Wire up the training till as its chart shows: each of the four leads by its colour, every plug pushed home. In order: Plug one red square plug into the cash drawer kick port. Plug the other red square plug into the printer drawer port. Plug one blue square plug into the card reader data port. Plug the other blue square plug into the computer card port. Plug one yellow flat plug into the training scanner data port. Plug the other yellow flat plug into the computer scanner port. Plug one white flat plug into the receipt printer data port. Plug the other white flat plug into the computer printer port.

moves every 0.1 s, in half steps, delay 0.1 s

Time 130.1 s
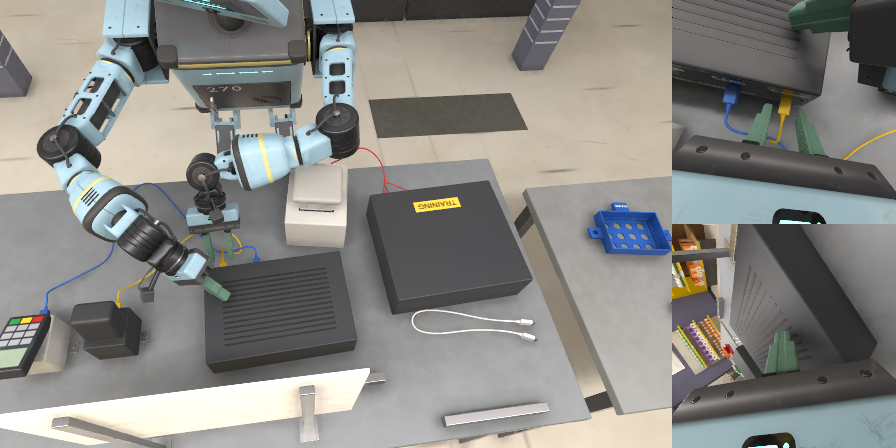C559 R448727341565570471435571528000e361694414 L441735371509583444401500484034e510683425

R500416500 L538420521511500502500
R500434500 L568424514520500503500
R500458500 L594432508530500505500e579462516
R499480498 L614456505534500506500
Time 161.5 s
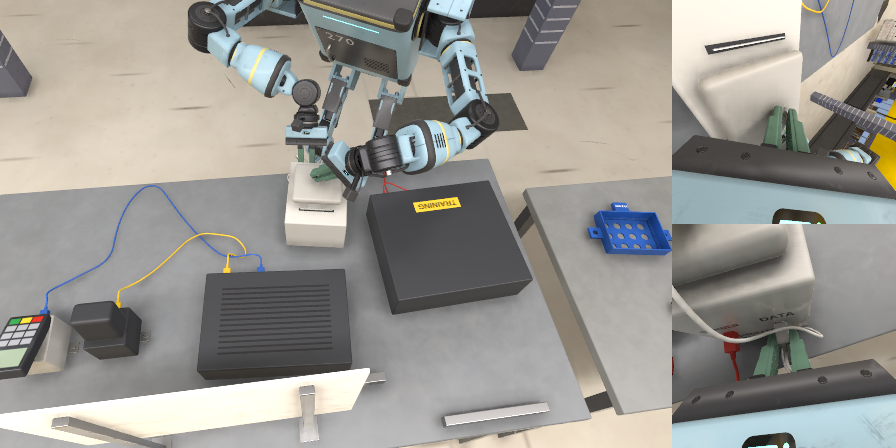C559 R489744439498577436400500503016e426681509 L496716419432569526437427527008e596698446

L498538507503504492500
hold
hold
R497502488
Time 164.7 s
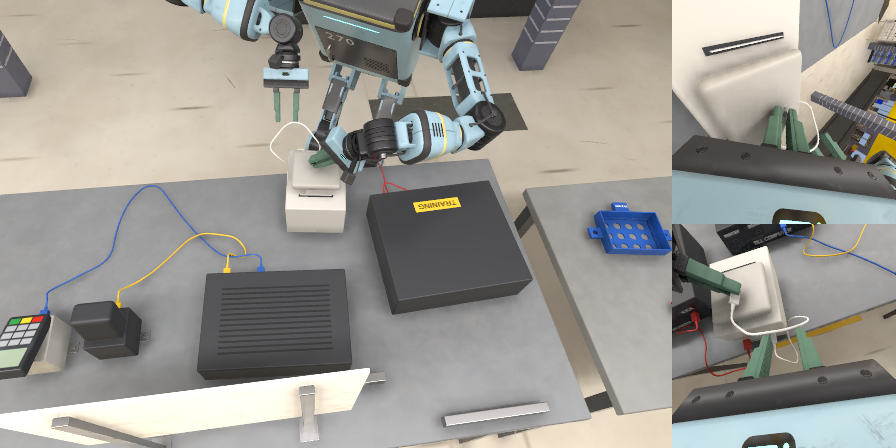C559 R476709456498577436400500503034e410661528 L495716430432569525436428527008e601699447

hold
R502500499 L497536514
R507490502502500493500 L498532511
R517474506502502484500 L498528507
R534450515507506469500e494484513 L500522504
R550430523510508455500e495482515 L501516502
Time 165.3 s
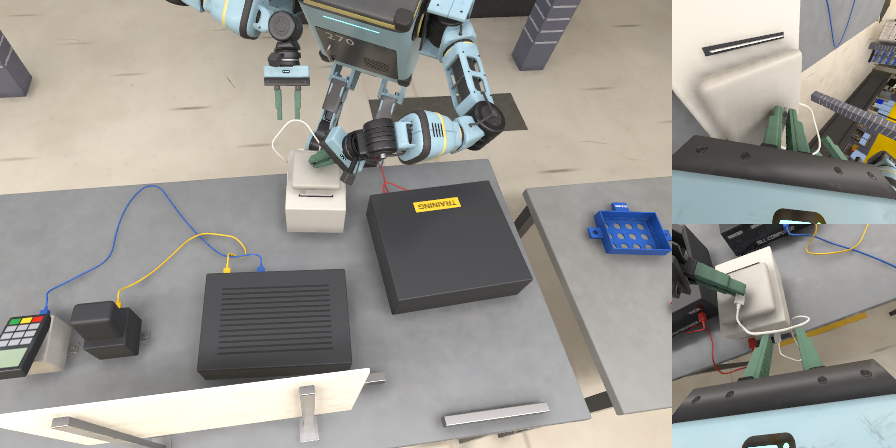C559 R478707456502577436400506504034e410661528 L495716430433569525436428526008e600699447

R560414526514508447500e494488513 L503504501
R566412526517508444500e500494504 L503488501
R570432514516508448500e507500491 L504462505502500499500
R566462500514506458500e514506480 L507438512501496502500
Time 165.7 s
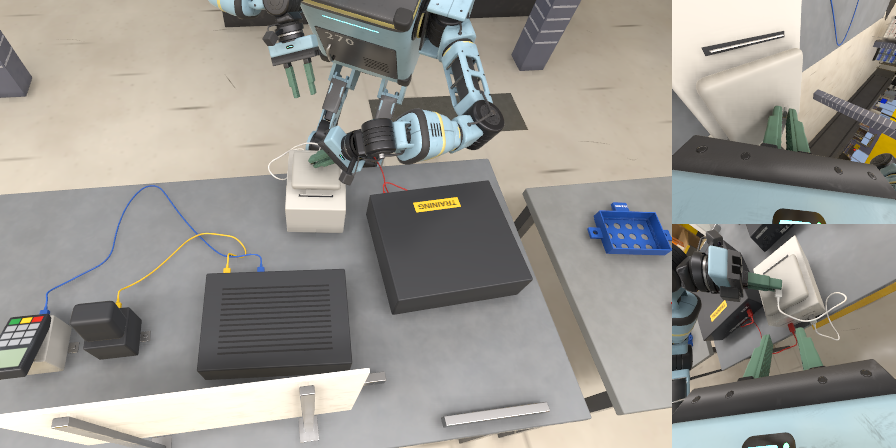C559 R491690462528577443410541512034e409658531 L495715430435571527434429527008e599698446

R547496488508502476500 L521432531500492506500
R525514486 L532432548502490510500e559478509
R511514489 L542434563505486513500
R503506497500500500500 L544436575507486517500
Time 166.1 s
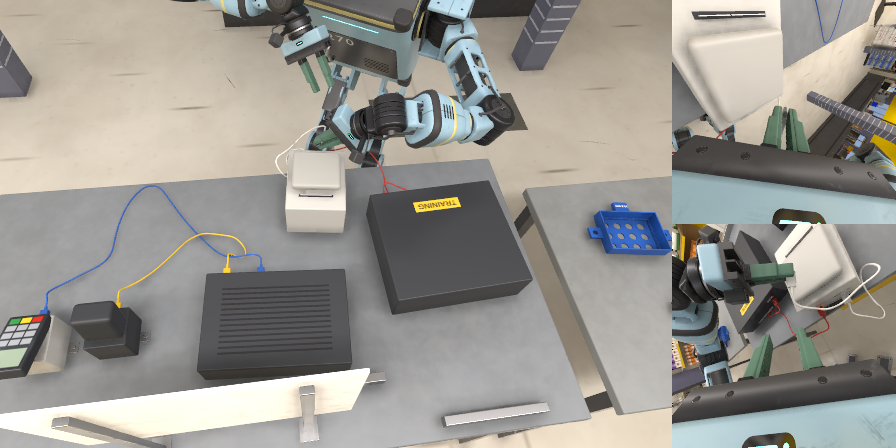C559 R501686460541574446420557517034e412659526 L499701436430568523436426523008e606692447

L534450577507486517500
L519466570506488515500
L496490545
L481508518
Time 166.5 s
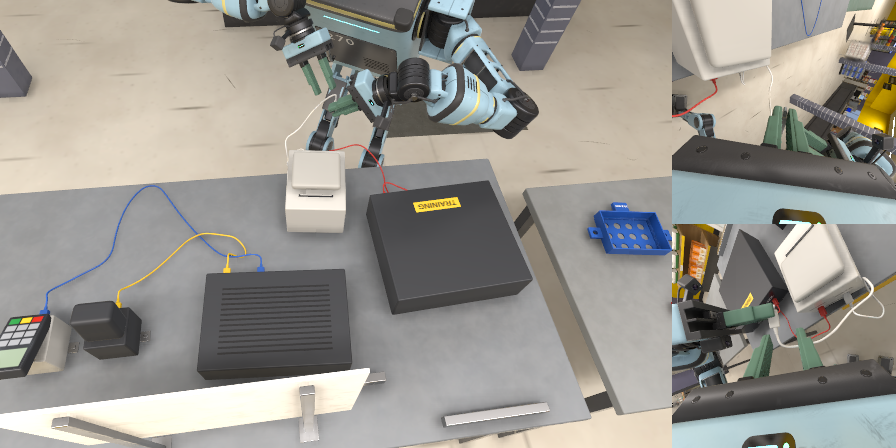C559 R502687460541574446420557517034e413659526 L506690452421558518443419513008e620691451

L484512504
hold
L500500500500498500500
hold
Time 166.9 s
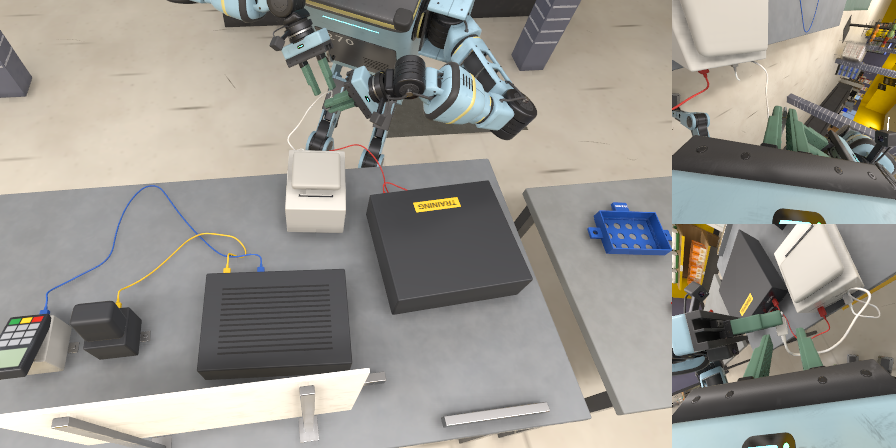C559 R501687460541574446420557517034e413659526 L504691454420558518444418512008e618692451

hold
L500502500
hold
hold
R501498502 L500502500
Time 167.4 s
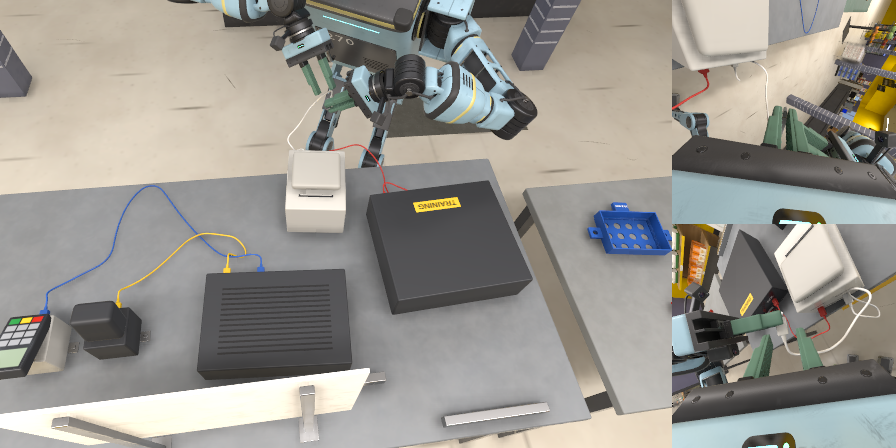C559 R502687460541574446420557517034e413659526 L504691454420558517444418512008e619692451

hold
hold
hold
B503500502
B512501507
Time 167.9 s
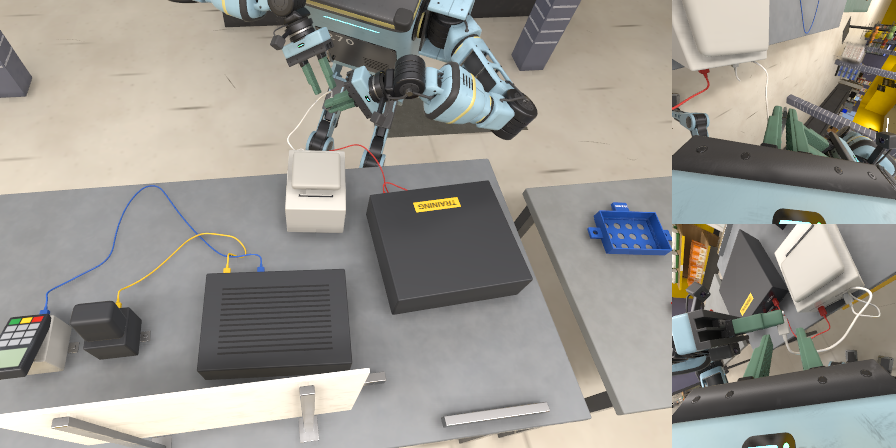C559 R502687460541574446420557517034e413659526 L504692454420558517444418512008e619692451

B525502515
B538503522
B549504528
B556505533
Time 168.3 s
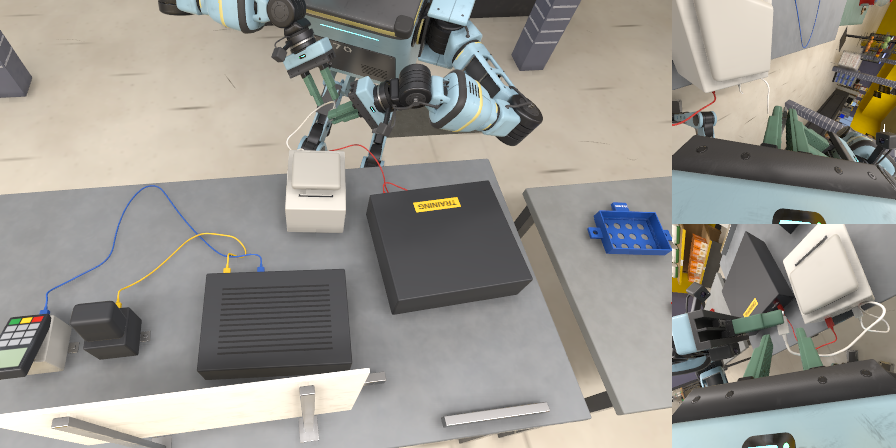C559 R503686447544574448419557513034e411659512 L506691441419558513443418509008e620692445

R501502497 B561505536
B563506538
B563506537
B559506535
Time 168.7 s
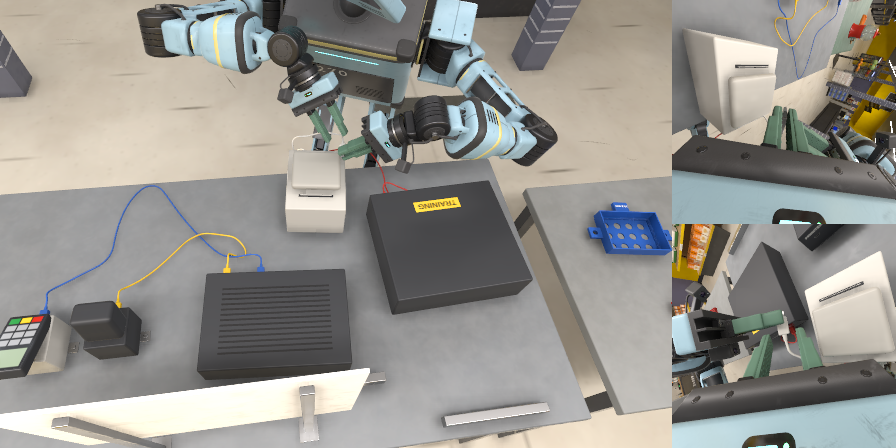C559 R509687418549574454418557504034e411659474 L512692413418558504442418503008e625692430

B553505531
B543504526
L501498504 B532502519
B520501512
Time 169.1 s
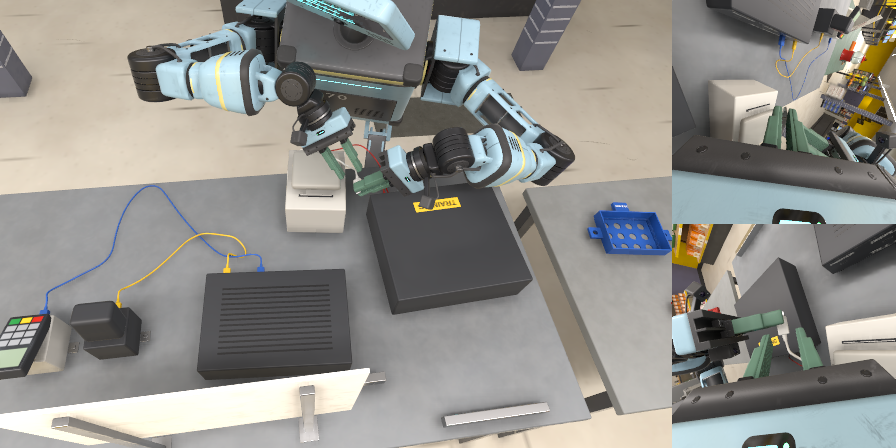C559 R517687395553574458418557497034e414659440 L520692390418558497442418497008e632692416

hold
hold
hold
hold
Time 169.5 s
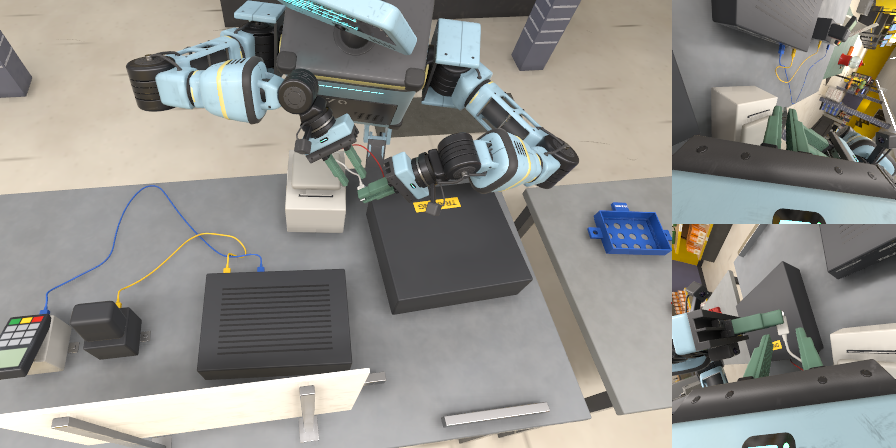C559 R518687393554574459418557496034e415659433 L522692387418558496442418497008e633692413

hold
hold
hold
hold
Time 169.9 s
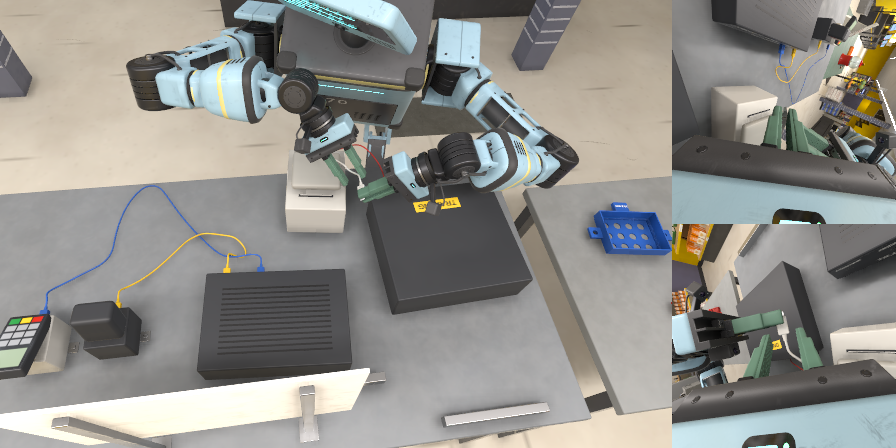C559 R518687392554574459418557496034e415659433 L522692387418558496442418497008e633692414

R506506498
R510514494
R516520492499498498500
R520522490
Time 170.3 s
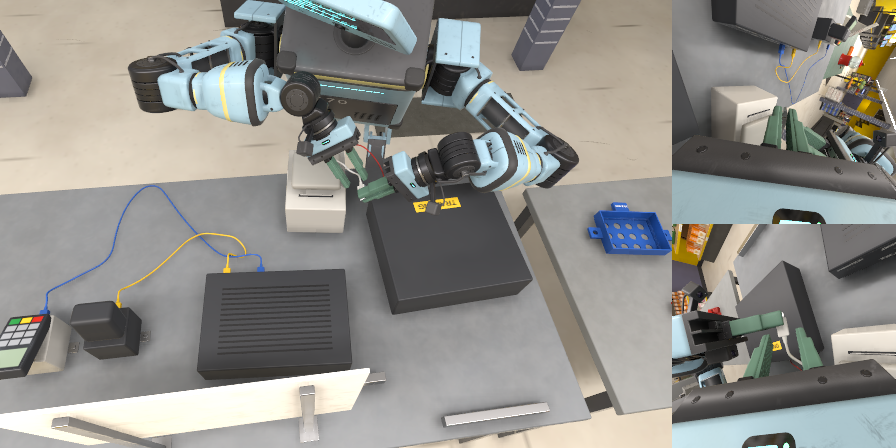C559 R519689391554574459418557496034e416660432 L522692387418558496442418497008e633692414

R516522492
R512516493
R507508495
hold
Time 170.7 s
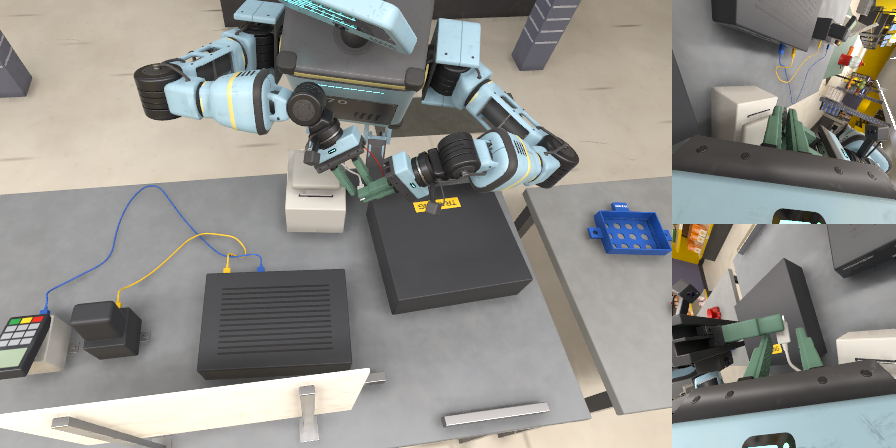C559 R523693390555573459419558495034e418662430 L522692387418558496442418497008e633692414

hold
R500500500500500500466
hold
hold
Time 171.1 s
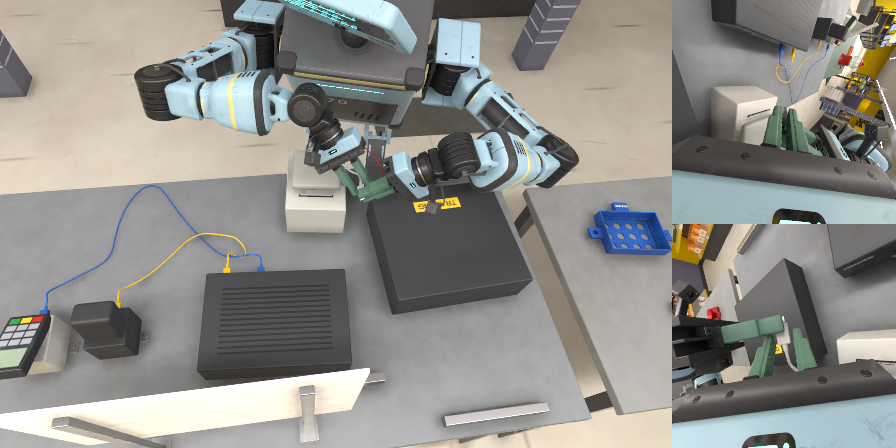C559 R523693390555573459419558495018e418662429 L522692387418558496442418497008e633692414

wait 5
R499498503 L500498500
hold
hold
R500500500 L500500500
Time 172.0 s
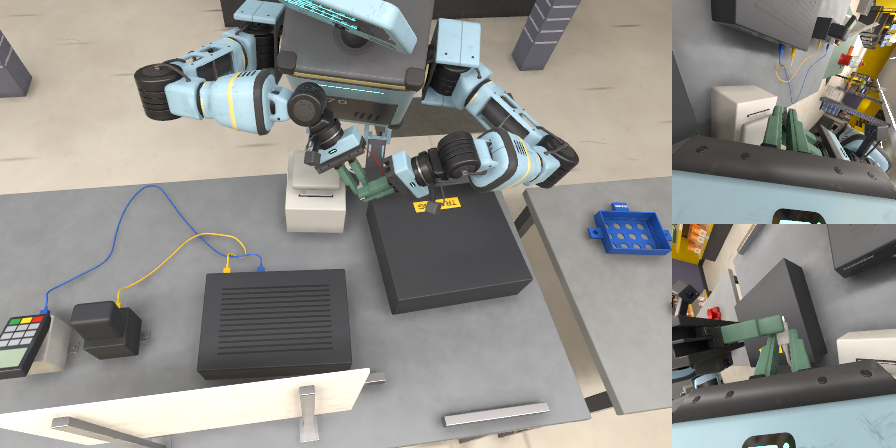C559 R522693390554573459419558495016e418662429 L521691387418558496442418497008e633692414

hold
L500500500500500500520
hold
hold
hold
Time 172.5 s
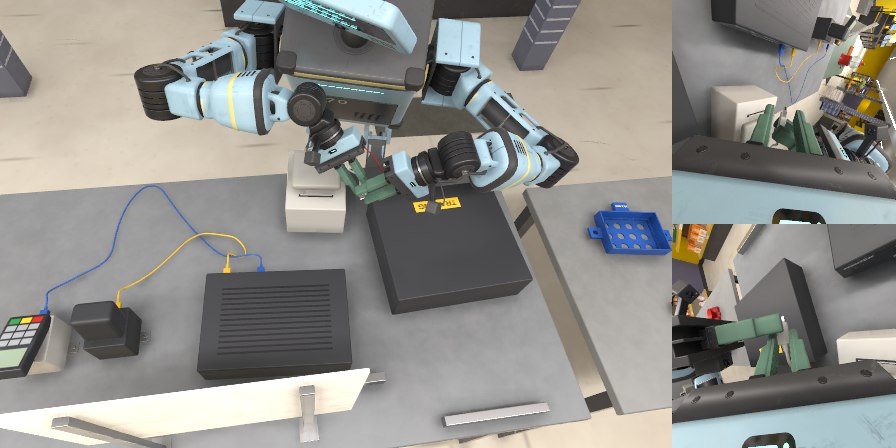C559 R522693390555573459419558495016e418662429 L521691387418558496442418497028e633692414

L502498499
L513490499
R498502501 L526484494
R491508499 L532484479501496497500
R480518497499500503500 L529492454502490495500
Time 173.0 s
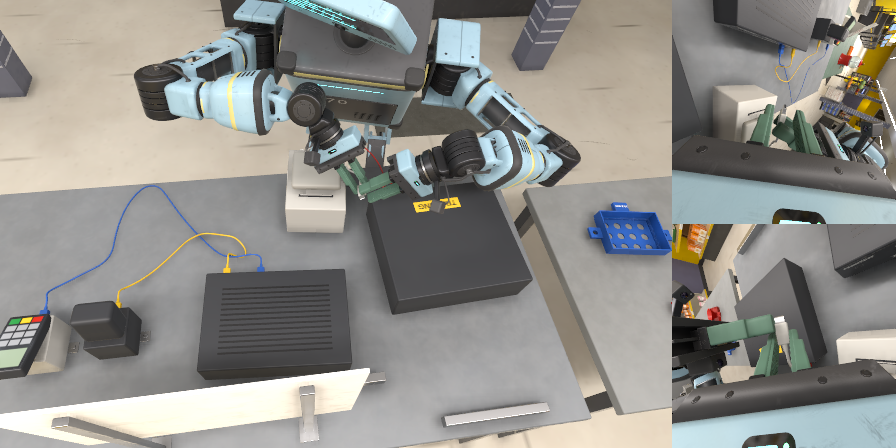C559 R522693390555573459419558495016e418662429 L524690387418558496442418497028e635691415

R468540489498500516500 L503514426503484492500
R462564479497500531500 L476540406505478490500e458498469
R459580473497502542500 L460558393504474488500e445500464
R459584471497502546500 L457562390502474489472e435500461
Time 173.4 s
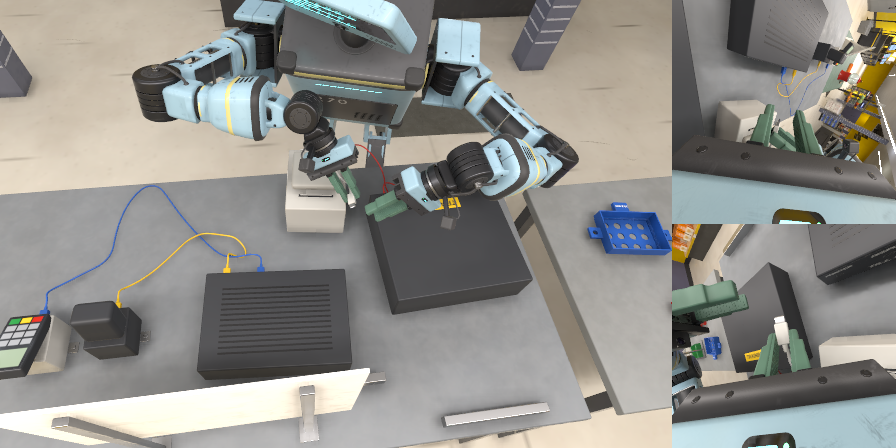C559 R516701388546578458412548494016e417664430 L525692373422562489439422488028e631690412

R459586471497502548500e544488481 L453562392501472491500
R460588470497500548500 L453562390501472491500
R466582474496500540500 L453562392499472492500
R474578482499502530500 L454564393500472494500
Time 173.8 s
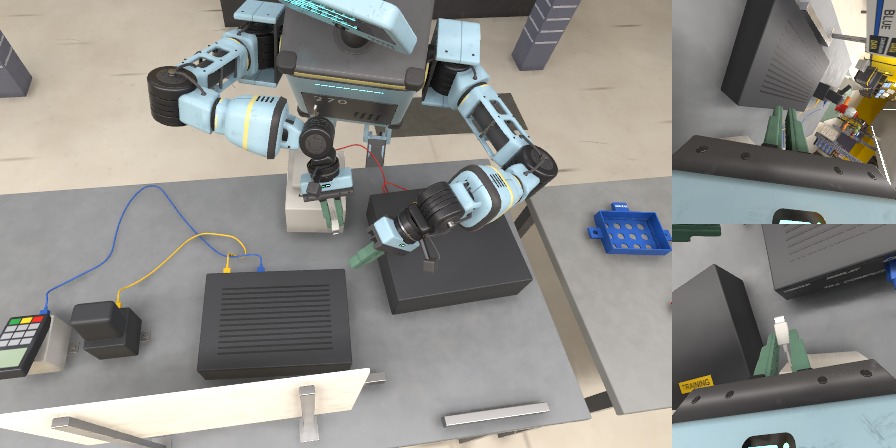C559 R507719381516589456401515494016e425662426 L515705349431568476437427475000e615691404

R486558491500500517500 L457562401498474494500
R497538497500500506500 L465558415496476495500
R501518502 L477550447497484497500
L489540477
